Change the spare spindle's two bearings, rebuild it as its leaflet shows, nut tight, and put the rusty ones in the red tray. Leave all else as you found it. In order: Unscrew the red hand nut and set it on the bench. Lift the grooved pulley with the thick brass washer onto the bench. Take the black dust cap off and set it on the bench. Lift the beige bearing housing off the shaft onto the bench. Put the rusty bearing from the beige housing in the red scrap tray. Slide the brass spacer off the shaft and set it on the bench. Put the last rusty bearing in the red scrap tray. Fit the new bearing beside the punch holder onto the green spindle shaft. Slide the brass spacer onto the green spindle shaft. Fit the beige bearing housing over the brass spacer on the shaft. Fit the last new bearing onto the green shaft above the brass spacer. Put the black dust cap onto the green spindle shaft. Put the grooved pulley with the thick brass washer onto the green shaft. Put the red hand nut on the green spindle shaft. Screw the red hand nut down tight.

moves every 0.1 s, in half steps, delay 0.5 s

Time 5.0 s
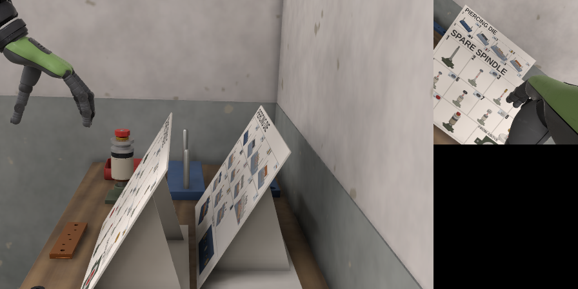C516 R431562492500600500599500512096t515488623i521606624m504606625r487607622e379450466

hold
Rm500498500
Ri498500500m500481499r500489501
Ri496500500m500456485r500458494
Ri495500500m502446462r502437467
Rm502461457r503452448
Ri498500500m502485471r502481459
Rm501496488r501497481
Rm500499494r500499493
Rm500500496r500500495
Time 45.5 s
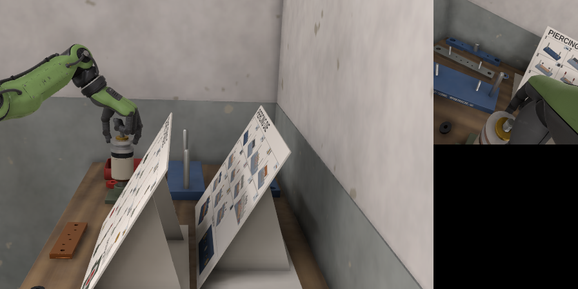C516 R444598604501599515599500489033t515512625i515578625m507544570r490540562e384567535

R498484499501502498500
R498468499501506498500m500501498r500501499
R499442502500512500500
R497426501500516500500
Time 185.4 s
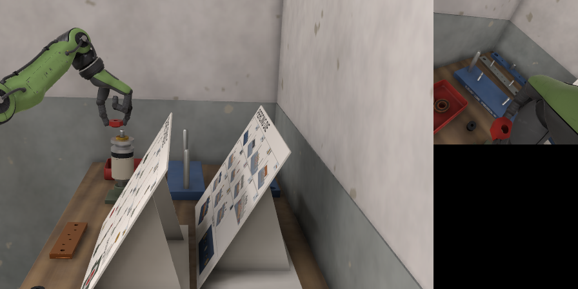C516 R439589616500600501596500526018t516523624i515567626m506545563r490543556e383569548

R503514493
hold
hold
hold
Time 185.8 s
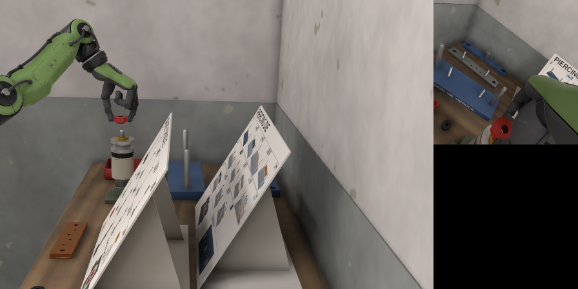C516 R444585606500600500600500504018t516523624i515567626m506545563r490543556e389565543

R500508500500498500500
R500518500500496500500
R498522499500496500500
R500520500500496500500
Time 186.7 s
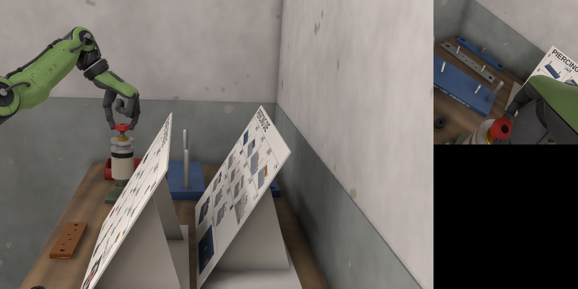C516 R445590604500600500600500502018t516523624i515567626m506545563r490543556e388566540

Rt500499500i500501500
R497500501t501498500i501502500
R496500500500498500500t501497500i501503500
R494500499t500496500i500503500
R492500499500498500500t500489500i500513499m500499505r500499504
R492500499500498500500t500482500i500523499m500498507r500499505
R489500500t500482500i500521499m500499507r500499505
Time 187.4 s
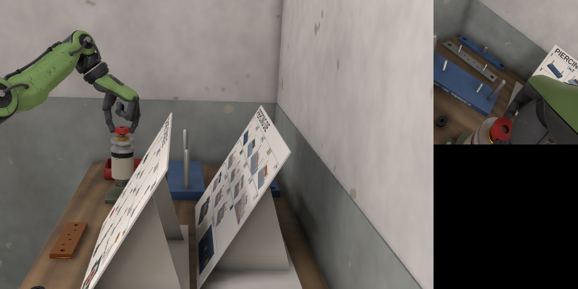C516 R444591604500600500600500504021t515521624i515569626m506545563r490543556e387566540

R489500500500498500500t500490500i500511500m500500506r500499505
R487500499500496500500i500502500r500499505
R486500498
R486500498500496500500i500499500
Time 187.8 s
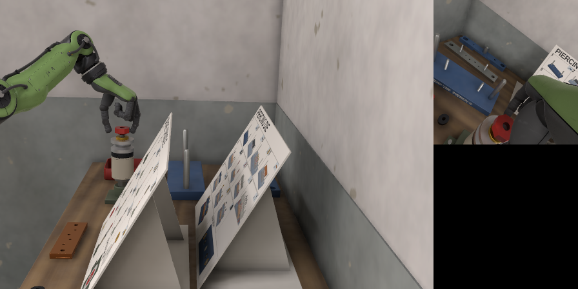C516 R443592604500600500600500505033t515513624i515580626m506544566r490542558e386566539

R486500498500496500500m500500501
R485498500500496500500
R486500498
R484500486499502502500
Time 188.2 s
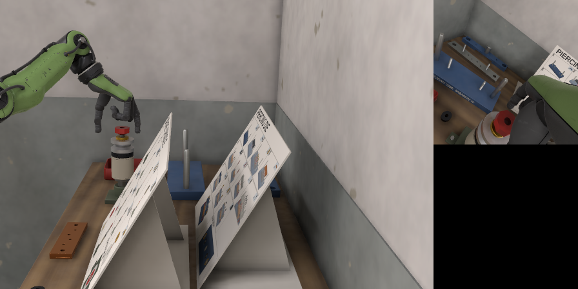C516 R441592603500600500600500507055t516499625i515595625m506543573r490540565e385567538

R478500475500504500500
R475500473500504500500i500495501
R470500478i499491502
R469498491500496500500i500489503
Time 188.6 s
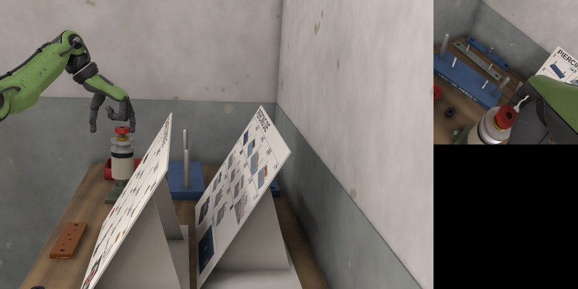C516 R438591603500600500600500509055t515499625i515595625m506543574r490540566e384567536

R472500505500488500500i501488503
R477500518500484500500i503489502
R483500528500484500500i504491501
R493500536500484500500i505497500
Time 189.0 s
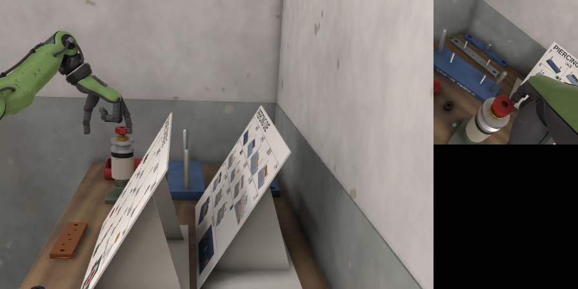C516 R435592599500600500600500507058t515499625i514602624m506543574r490540566e383567532

R503502538500486500500i504503500
R512504532500490500500i503508500
R520504524500496500500i501511500
R526502511500504500500i500512499
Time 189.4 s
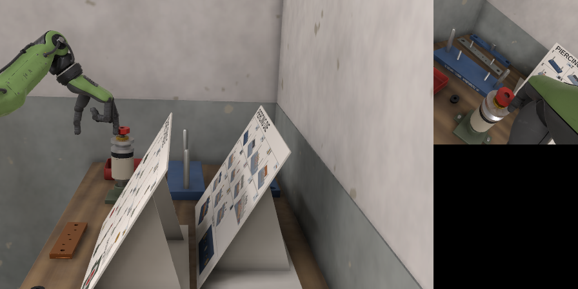C516 R429591598500600500599500514051t515499625i512587626m506543574r490540566e380568529

R528502502500510500500i499513498
R528500486500514500500i499512498
R522500475500516500500i496510498
R511500466500516500500i495505498
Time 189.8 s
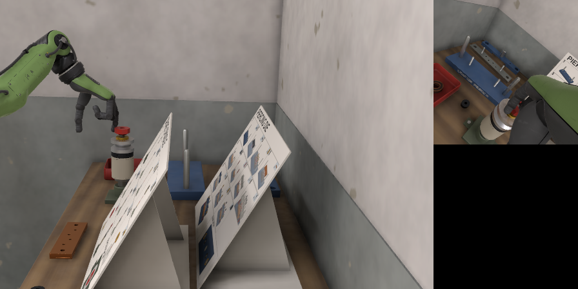C516 R430591605500600500598500522049t516499625i518584627m506543574r490540566e379569534

R498500462500514500500i494499499
R483500468i496494501
R477498479i497491502
R473498492500496500500i499489503
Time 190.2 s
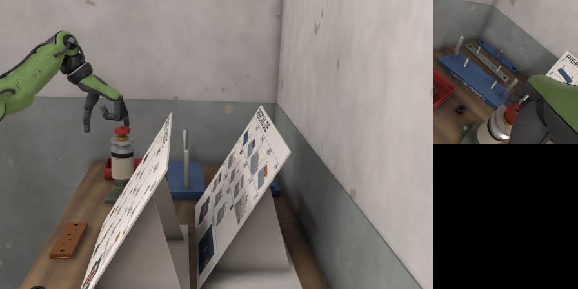C516 R435592605500600500599500515056t515499625i520598625m506543574r490540566e381569537

R475498502500490500500i501487503
R478500514500486500500i503488503
R483500528500484500500i504489502
R490500537500484500500i504493501
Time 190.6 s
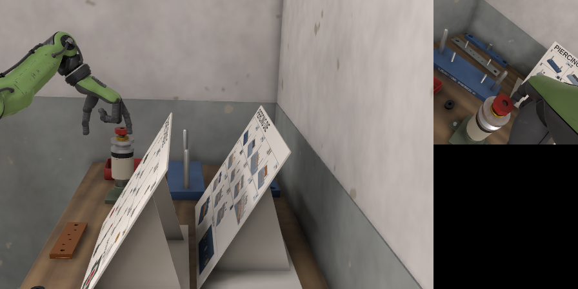C516 R434592599500600500600500508059t515499625i514605623m506543574r490540566e382567532

R501502542500484500500i504500501
R512504536i504506500
R520504524i502509500
R526502511500504500500i501511499
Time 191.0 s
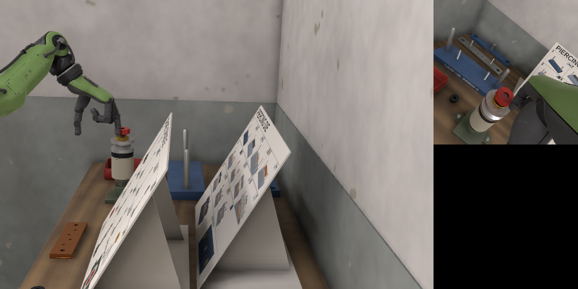C516 R430592598500600500599500514053t515500625i512592625m506543574r490540566e380568529

R529502500500510500500i499513499
R528502486500514500500i499513498
R522502475500516500500i497511498
R512502464500518500500i495507498
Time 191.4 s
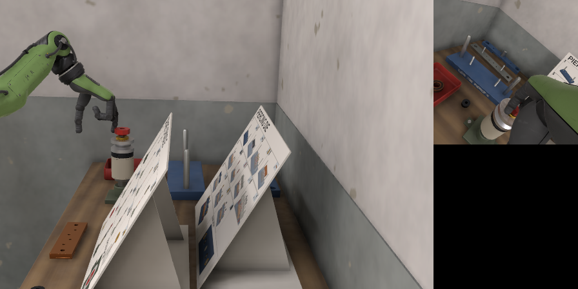C516 R430592605500600500598500522049t516499625i517583627m506543574r490540566e379569534

R498500460500516500500i494501499
R483498468i495495500
R476498480500502500500i497491501
R475498493500496500500i499489502
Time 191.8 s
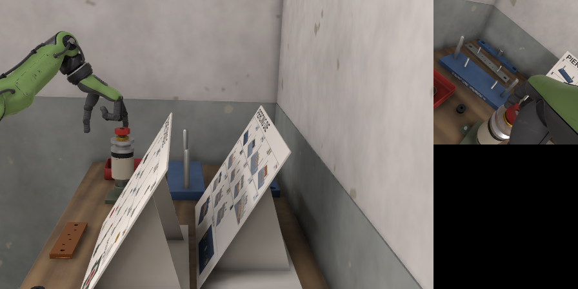C516 R435592605500600500599500516055t515499625i520597626m506543574r490540566e381569537

R475498502500490500500i501488503
R478498514500486500500i502489503
R481498527500482500500i504490503
R490500537500482500500i504493502
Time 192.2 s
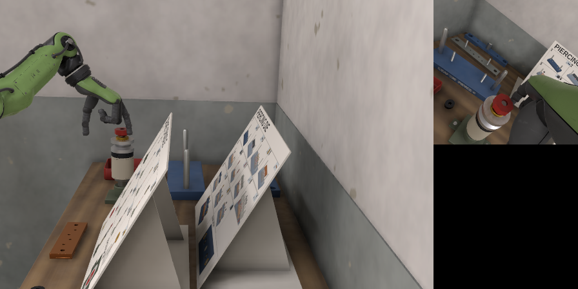C516 R434592599500600500600500508059t515499625i514604623m506543574r490540566e382567532

R501500542500484500500i504500500
R512502536i504505500
R522504525i502509499
R526502511502502501500i501511499
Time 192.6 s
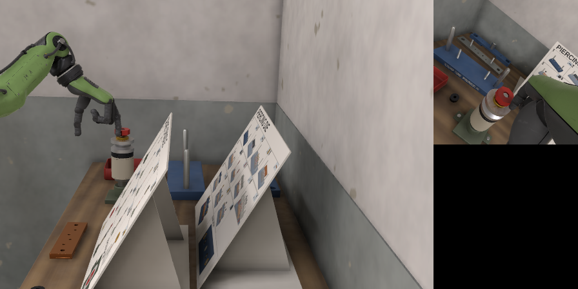C516 R430592598500600500599500513053t515500625i511593625m506543574r490540566e380568529

R529502500501510498500i500513498
R528500486500514500500i499513498
R523500478500516500500i497512498
R515500476500512500500i495507499
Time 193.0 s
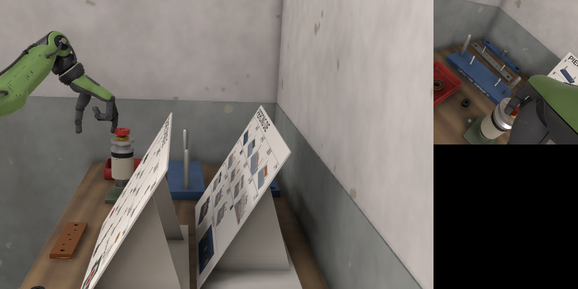C516 R430592605500600499598500522049t516499625i517583627m506543574r490540566e379569534

Ri494501500
R501498494i496496501
Ri496493501
R498500499i497491501
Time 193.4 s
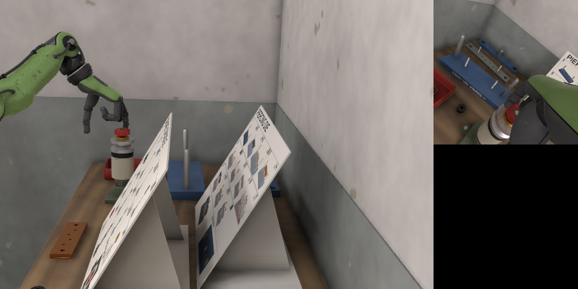C516 R435592605500600500599500516055t516499625i520597625m506543574r490540566e381569536

R498500495500502500500i498490501
R494500484500506500500i499489502
R490500474500508500500i499488502
R482500472i500486502
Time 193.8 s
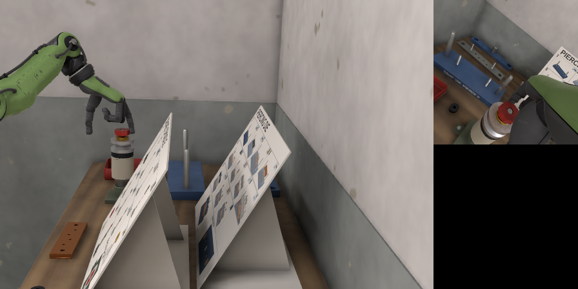C516 R436592603500600500599500513059t515499625i516603624m506543574r490540566e382568535

R475500478i501485503
R471500491500496500500i502485503
R472500505500490500500i503487502
R477500518500486500500
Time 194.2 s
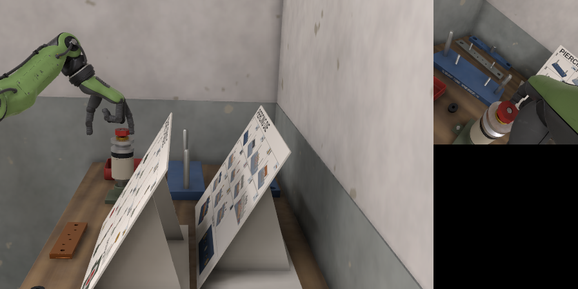C516 R436593602500600500599500510058t515500625i514602623m506543574r490540566e382568534

R484500526500484500500i503497501
R493502530500484500500i503502501
R501502531500486500500i503506500
R503502523i502509499
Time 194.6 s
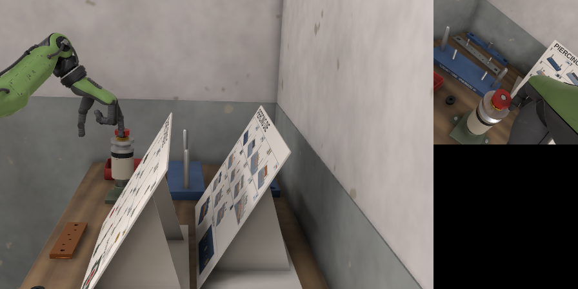C516 R432593597500600500599500510052t515500625i512591626m506543574r490540566e381567529

Ri502511499
Ri501512499
Ri500512499
Ri499512498
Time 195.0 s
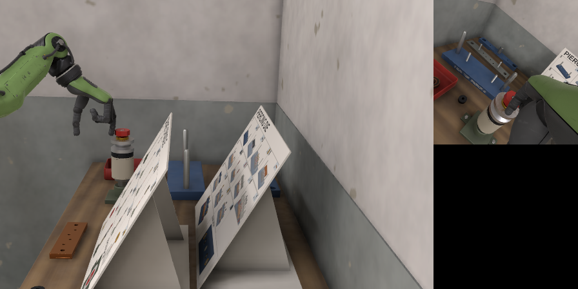C516 R429593602500600500598500520048t516499625i515582627m506543574r490540566e378569531

Ri498513498
R505500502i498513497
Ri498513497
R510498502i497513497
